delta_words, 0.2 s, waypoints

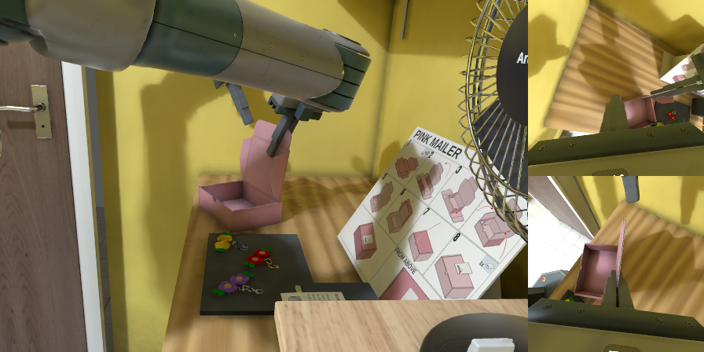R 36 253 1031, -35 89 28, 84 17 52, 2. L -35 202 1177, 43 88 -19, 43 -39 -81, 0. Base. Camera 416, 1 30 96, 100 -5 0

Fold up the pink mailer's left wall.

R down 4 near 1 tipaway 0 close 2 L right 1 down 25 B500500500
